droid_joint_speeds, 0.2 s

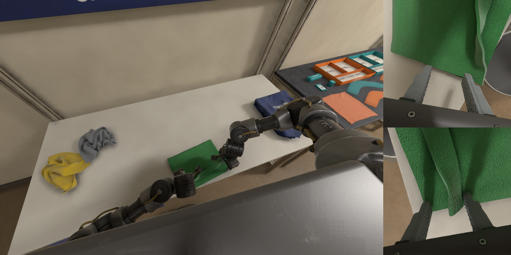R joints 60 40 -111 107 -56 -33 49, 353 -273 841, 1 0 -100, 98 20 0, 50. L joints 13 6 -68 107 -25 -103 14, 314 -12 888, 34 6 -94, -92 -20 -35, 48. Torso joints 918. Base. Head -14 54. Camera 121 -18 1604, 56 -14 -81, -25 -97 0

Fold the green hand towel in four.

[-0.01, 0.00, 0.00, 0.00, 0.00, 0.00, 0.00, 0.54, 0.00, 0.00, 0.01, 0.00, 0.00, 0.01, -0.01, 0.56, 0.000, 0.000, 0.000, 0.00, 0.00, 0.00]
